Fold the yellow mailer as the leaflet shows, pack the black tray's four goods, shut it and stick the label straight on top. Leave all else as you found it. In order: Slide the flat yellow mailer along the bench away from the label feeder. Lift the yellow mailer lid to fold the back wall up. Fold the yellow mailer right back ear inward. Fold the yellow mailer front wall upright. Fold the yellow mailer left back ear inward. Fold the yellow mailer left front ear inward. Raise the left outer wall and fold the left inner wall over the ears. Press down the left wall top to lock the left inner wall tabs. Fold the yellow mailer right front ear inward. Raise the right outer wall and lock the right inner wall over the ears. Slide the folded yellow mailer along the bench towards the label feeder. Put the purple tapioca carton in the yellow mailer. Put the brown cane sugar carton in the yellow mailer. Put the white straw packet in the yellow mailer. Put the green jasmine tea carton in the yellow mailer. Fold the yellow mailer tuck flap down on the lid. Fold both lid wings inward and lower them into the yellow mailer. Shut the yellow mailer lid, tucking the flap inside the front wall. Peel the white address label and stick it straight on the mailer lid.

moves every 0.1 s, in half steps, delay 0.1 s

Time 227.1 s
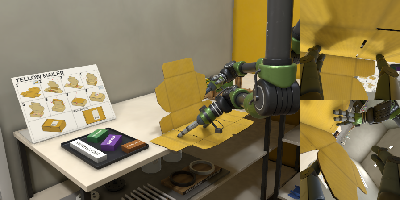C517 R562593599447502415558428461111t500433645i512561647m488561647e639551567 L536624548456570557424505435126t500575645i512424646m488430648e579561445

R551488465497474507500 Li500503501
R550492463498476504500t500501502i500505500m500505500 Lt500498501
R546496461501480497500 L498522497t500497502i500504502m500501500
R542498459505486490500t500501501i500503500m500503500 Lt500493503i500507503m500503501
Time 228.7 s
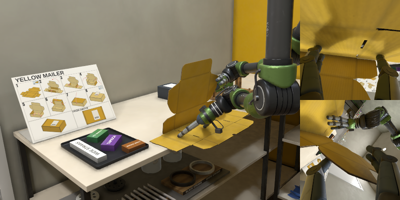C517 R565592597450501413561429465072t500457649i512547650m488547650e641551566 L536624548456570557424505435126t500576645i512424646m488428648e579561445

R422532538509536466500t500481496i500513497m500513497 Lt500497501m500500499
R427536535509536463500t500474495 Lt500496502
R445530526509526473500t500479496 Li500504501
Rt500494499 Lt500497501
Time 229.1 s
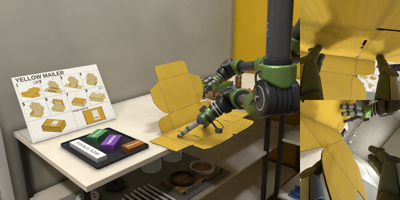C517 R553597603437513424541422452096t500442645i512555648m488555648e638551567 L536624548456569557424505435126t500576645i512424646m488429647e579561445

R485508507503508493500t500501501 Li500503501m500499500
Rt500503501 Lt500498501m500499500
Lt500497502i500504502
Rt500502501 Lt500495502i500505502m500502501
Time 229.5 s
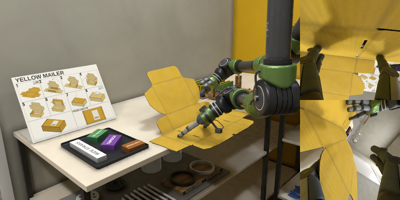C517 R550598605434517427535421449101t500440645i512558647m488558647e637551566 L536624548456570557424505435126t500576645i512424646m488428647e579561445

R504502502502500499500i500496500m500496500
R537514528509500499500t500501500 Lm500501501
R577530557517500501500t500499500i500495500m500495500 Lt500497502i500504502m500499500
R611550576528500499500i500495500m500495500
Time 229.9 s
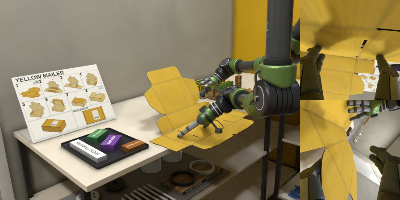C517 R553599606433519428535422448096t500441646i512555647m488555647e637551566 L536624548456570557424505435126t500575645i512424646m488429648e579561445

R618564569538500497500i500495500m500495500 Lt500498501i500504501
R577580520551498494500t500502500i500499500m500499500 Li500503501m500499499
R531582463556498490500t500512501i500493501m500493501
R515548431544498491500t500506500i500498500m500498500 Lt500497501
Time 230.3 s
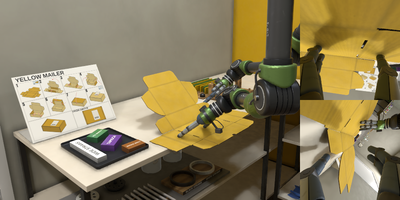C517 R569609615434534433534434433093t500441646i512551647m488551647e643552567 L536624548456570557424505435126t500576645i512425646m488428647e579561445

R524506423527498490500 Lt500496502i500504502m500501501
R537474421511502491500t500502499 Li500504502m500501501
R540466415502506489500t500507500i500494500m500494500 Lt500497501
R523470407499510487500t500517500i500487500m500487500 Li500504502
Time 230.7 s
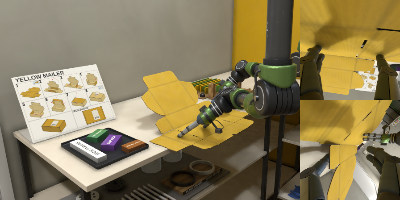C517 R572612604436547439531444424084t500447646i512548647m488548647e649558551 L536624548456569557424505435126t500576646i512424646m488428648e579561445

R503476401499514487500t500519499i500485499m500485499 Li500503501m500499499
R474482405499518487500t500498500i500506500m500506500 Lt500498501
R452490410500522488500t500490500i500511500m500511500 Lt500496502i500504502m500500499
R431498423498528489500t500486500 Lt500494503i500506503m500502501
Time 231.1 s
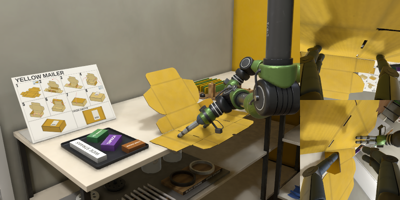C517 R573608589435552444521441422066t500457646i512541647m488541647e656561535 L536624548456569557424505435126t500576645i512425646m488428647e579561445

R417508437497534492500t500491499 L498522497500502496500i500506502
R408518457497538492500t500494499 Lt500495502i500505502m500501501
R406528475496538493500t500497499 Lt500496501i500504501m500499500
R416530492497534495500t500499500 Lt500497501i500503501m500498499
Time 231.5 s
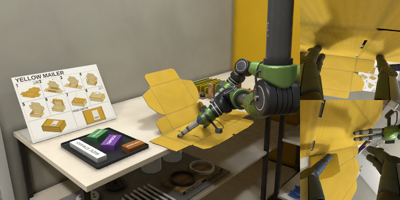C517 R561609580429555455504440420086t500446645i512549647m488549647e660561529 L536624548456569557424505435126t500576645i512424646m488429648e579561445

R432526501496526498500t500501500
R457518504498516497500t500502500 Lt500496502i500504502m500500499
R476510503499508498500t500503500 Lt500494503i500506503m500502501
Rt500503501
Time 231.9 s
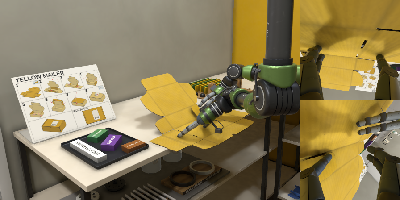C517 R551613580425556464492439421085t500446645i512549647m488549647e657561531 L536624548456569557424505435126t500576645i512424646m488429647e579561445

R496502500500502500500t500503501 Lt500495502i500505502m500501501
Lt500496501i500504501m500499499
Rt500502500 Lt500497501
R498502501 Lt500498501i500503501m500498499
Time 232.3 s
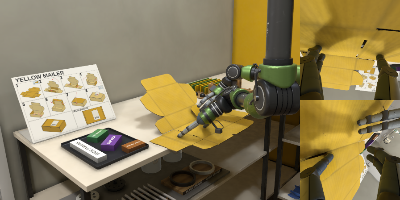C517 R550613580425556465491439421082t500450646i512549647m488549647e656561532 L536624548456569557424505435126t500576645i512424646m488429648e579561445

hold
Lt500497501
R506498501500496500500
R543480503502480503500
R587462513504462507500t500499500 Li500504502
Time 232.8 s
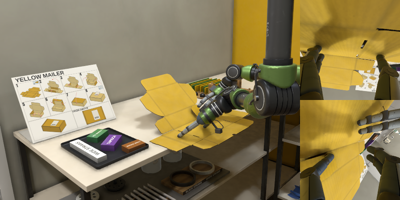C517 R551613580425556465492439421081t500451645i512549647m488549647e656561532 L536624548456569557424505435126t500576645i512424646m488427647e579561445

R615458542504450509500 Lt500495502i500505502m500502501
R623464569501448513500 Lt500496502i500504502m500501501
R604478569492470510500 Lt500497501
R585488547483500504500 L498518497i500503501m500499499
